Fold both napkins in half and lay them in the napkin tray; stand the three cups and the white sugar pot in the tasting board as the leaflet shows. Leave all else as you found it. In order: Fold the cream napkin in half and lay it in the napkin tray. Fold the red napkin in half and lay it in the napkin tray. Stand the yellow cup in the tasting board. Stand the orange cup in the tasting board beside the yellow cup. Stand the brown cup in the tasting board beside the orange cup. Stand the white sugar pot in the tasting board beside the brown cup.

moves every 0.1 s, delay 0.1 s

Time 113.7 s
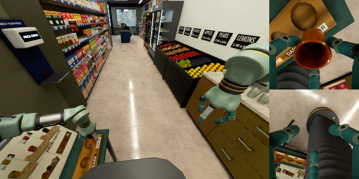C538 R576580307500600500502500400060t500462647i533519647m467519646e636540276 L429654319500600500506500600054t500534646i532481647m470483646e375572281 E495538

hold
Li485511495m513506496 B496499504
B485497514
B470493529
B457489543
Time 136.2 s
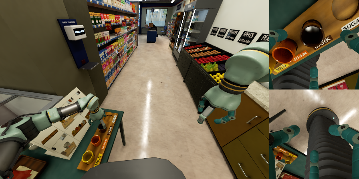C538 R576580307500600500502500400060t500462647i533519647m467519646e636540276 L435652345501600503524496597103t500560647i552470647m449470647e388583290 E495538

L500424498
L500424498
L500424498
L499424498
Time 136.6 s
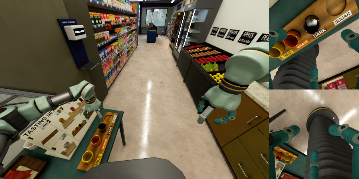C538 R576580307500600500502500400060t500462647i533519647m467519646e636540276 L435626345501600503524496597104t500561647i553470647m448470647e385566292 E495538

L497425496500499500500
L491429493500497500500m499500500
L476445482499491500500
L460464471499485500500
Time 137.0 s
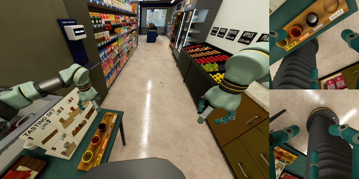C538 R576580307500600500502500400060t500462647i533519647m467519646e636540276 L433604344501600504522496597104t500561647i553470647m448470647e383553291 E495538

L447482462499479500500e462497458
L440492457499477500500
L438497456499476500500
L438499456499476500500
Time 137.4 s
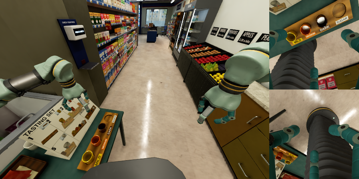C538 R576580307500600500502500400060t500462647i533519647m467519646e636541276 L421597335500600503505497600105t500561647i553470647m448470647e374551281 E495538

L439499456500476500500
L439499456500476500500
L439499455500476500500
L438499455499476500500
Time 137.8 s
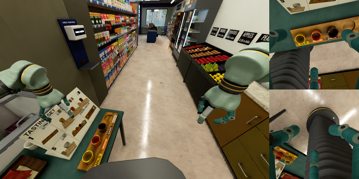C538 R576580307500600500501500400060t500462647i533519647m467519646e636541276 L402597322500600503479497598105t500561647i553470647m448470647e363553263 E495538

L438499455499476500500
L439499456499476500500
L439499456499475500500
L439498456499476500500
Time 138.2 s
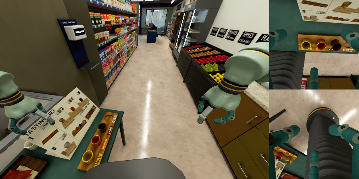C538 R576580307500600500502500400060t500462647i533519647m467519646e636541277 L383598308500600502455498589105t500561647i553470647m448470647e357553243 E495538

L439498455500476500500
L439498455500476500500
L439499455500476500500
L439499455499476500500
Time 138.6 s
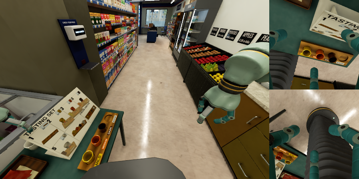C538 R576580307500600500502500400060t500462647i533519647m467519646e636541277 L362597293500600502431499572105t500561647i553470647m448470647e356553222 E495538

L439499456499476500500
L439498456499476500500
L439498456499476500500
L439498455499475501500e503500478
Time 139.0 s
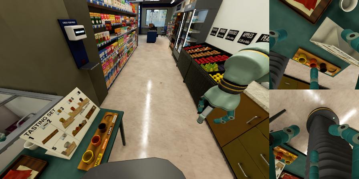C538 R576580308500600500502500400060t500462647i533519647m467519646e636541277 L345598282500600501417500555105t500561647i553470647m448470647e357552213 E495538

L440499455500475501500e503501483
L441499456500476501500e502501488
L443499458500477500500e501499495
L447498461499479500500e500498501
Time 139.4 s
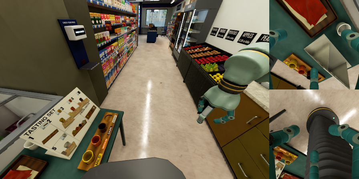C538 R576580308500600500502500400060t500462647i533519647m467519646e636541277 L324597267500600501404500528105t500561647i553470647m448470647e358552206 E495538

L457498467499483500500
L468498475499487501500
L481498484500492501500
hold
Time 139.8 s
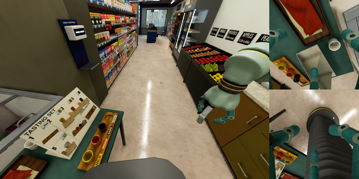C538 R576580308500600500502500400060t500462647i533519647m467519646e636541277 L312598258501600500401501512105t500561647i553470647m448470647e358552207 E495538

hold
hold
hold
hold
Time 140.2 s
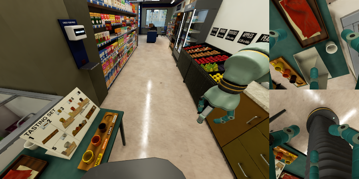C538 R576580308500600500501500400060t500462647i533519647m467519646e636541277 L309598256500600500400500508105t500561647i553470647m448470647e358552207 E495538

hold
hold
L503498500
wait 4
B500500499
B503503490
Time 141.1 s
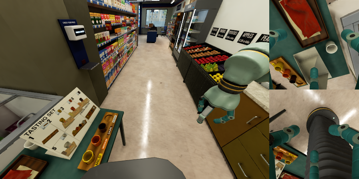C538 R576580308500600500502500400060t500462647i533519647m467519646e636541277 L309597256500600500400500508105t500561647i553470647m448470647e358552207 E495538

B508507473
B513512455
B517515443
L498501502 B518516438
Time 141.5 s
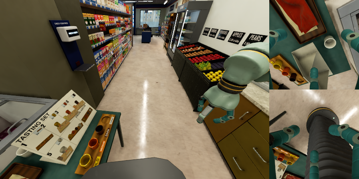C537 R576580308500600500502500400060t500462647i533519647m467519646e635541279 L309597257500600501400500508105t500561647i553470647m448470647e357552208 E495538

B517515442
B514513453
B509508470
B503503487
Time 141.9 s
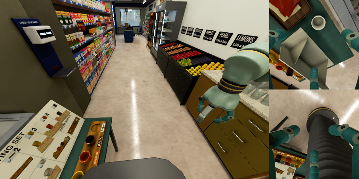C538 R576580308500600500502500400060t500462647i533519647m467519646e638541276 L310598256500600500400500508105t500561647i553470647m448470647e359551206 E495538

hold
hold
hold
hold
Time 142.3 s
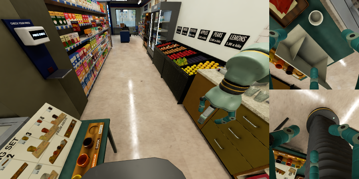C538 R576580307500600501501501400060t500462647i533519647m467519646e636541277 L309597255500600500400500508105t500561647i553470647m448470647e358552206 E495538

hold
hold
hold
hold
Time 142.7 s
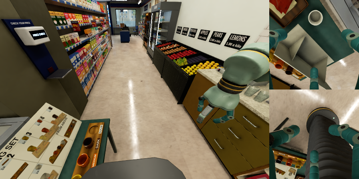C538 R576580308500600500502500400060t500462647i533519647m467519646e637541277 L309598256500600500400500508105t500561647i553470647m448470647e358552206 E495538

hold
hold
hold
hold
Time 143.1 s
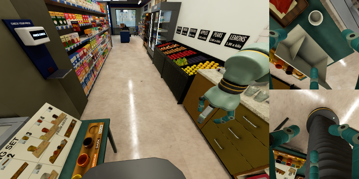C538 R576580308500600500502500400060t500462647i533519647m467519646e636541277 L309597256500600500400500508105t500561647i553470647m448470647e358552207 E495538

L501510500
L501522499
L501540498
L501553499500500501500
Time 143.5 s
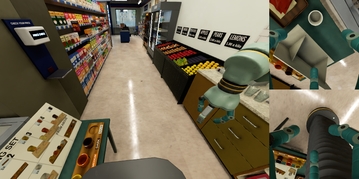C538 R576580308500600500502500400060t500462647i533519647m467519646e636541277 L309601256500600500400500508105t500561647i553470647m448470647e358553206 E495538

L501564499
Re500501501 L501570500e500515501
L501573500501501501500
L501574501
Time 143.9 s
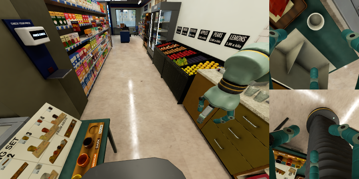C538 R576580308500600500502500400060t500462647i533519647m467519646e636541277 L309621256499600499400499509105t500561647i553470647m448470647e358557206 E495538

L501574500
L501573500
L501569499501500502500
L500564499
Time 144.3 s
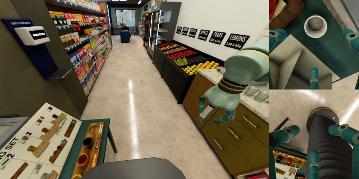C538 R576580308500600500502500400060t500462647i533519647m467519646e636541277 L309642257499600500400499510105t500561647i553470647m448470647e357559210 E495538

L500552498
L499539499500500502500
L500523499
hold
